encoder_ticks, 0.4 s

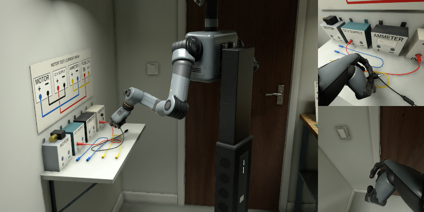R joints -15 62 -28 133 -6 -69 143, 471 -297 1113, 55 33 -76, 37 -92 -14, 11, tips 18 27 108, 26 65 109, 6 44 75, -13 40 67. L joints -18 33 -19 119 -2 -73 113, 451 308 1003, 32 -37 -87, -29 -92 28, 1, tips 17 -33 108, 25 -55 110, 6 -45 64, -14 -43 57. Torso joints 899. Base. Camera -852 1542 1611, 61 -75 -27, -78 -63 -1
1874,2754,1728,3563,1980,1261,3677,11,18,27,108,26,65,109,6,44,75,-13,40,67,1848,2420,1829,3398,2026,1217,3331,1,17,-33,108,25,-55,110,6,-45,64,-14,-43,57,899,0,0,2048

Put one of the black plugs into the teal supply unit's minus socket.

1875,2754,1729,3563,1981,1260,3677,11,17,27,108,25,66,109,6,44,75,-13,40,67,1859,2366,1896,3377,2044,1125,3416,0,20,-41,105,24,-48,106,6,-44,64,-13,-43,57,899,0,0,2048
